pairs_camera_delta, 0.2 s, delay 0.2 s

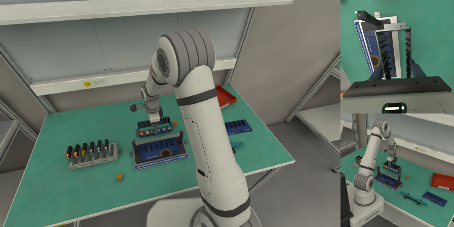R -81 66 830, 1 69 72, -24 -70 67, 67. Base. Camera 775, 0 -68 -73

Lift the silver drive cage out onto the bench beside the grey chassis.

position x=-22 y=-23 z=+71 rotation rx=+0.6 ry=+0.0 rz=+0.0 grip=-10 | base forward=+0 left=+0 turn_left=+0.0
